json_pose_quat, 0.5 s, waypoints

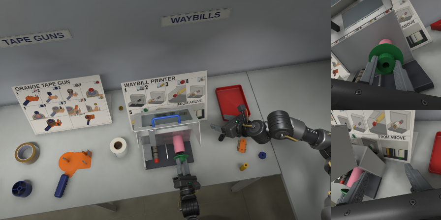R 610 -242 251, 67 30 -68, 25 -95 -18, 74. L 546 -31 114, 97 -25 0, -19 -73 -65, 33. Camera 300 134 1293, 40 -16 -90, -40 -92 -2
{"right": {"position": [0.610, -0.242, 0.251], "rotation": [0.133, -0.913, -0.081, -0.378], "gripper": 0.074}, "left": {"position": [0.546, -0.031, 0.114], "rotation": [0.161, -0.625, 0.329, -0.690], "gripper": 0.033}}

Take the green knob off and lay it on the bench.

{"right": {"position": [0.599, -0.200, 0.225], "rotation": [0.310, -0.805, 0.378, -0.335], "gripper": 0.066}, "left": {"position": [0.531, -0.015, 0.108], "rotation": [0.197, -0.485, 0.510, -0.682], "gripper": 0.023}}
